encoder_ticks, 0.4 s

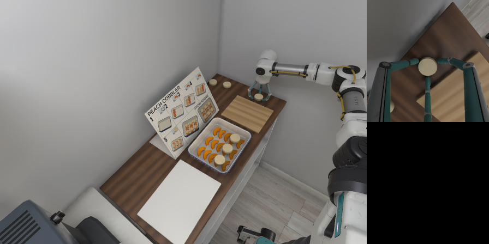R joints 94 87 -104 84 86 -78 -98, 423 -739 14, -1 -9 -100, -10 99 -9, 61, tips 0 -36 200, 32 19 199, -33 19 199. Torso joints 343. Base. Camera 301 315 989, 36 -53 -77, -87 -48 -7
3123,3040,864,2999,3022,1157,932,61,0,-36,200,32,19,199,-33,19,199,343,0,0,2048

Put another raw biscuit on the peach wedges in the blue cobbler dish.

3123,3040,863,2999,3022,1156,932,36,0,-27,200,25,14,199,-26,15,199,343,0,0,2048
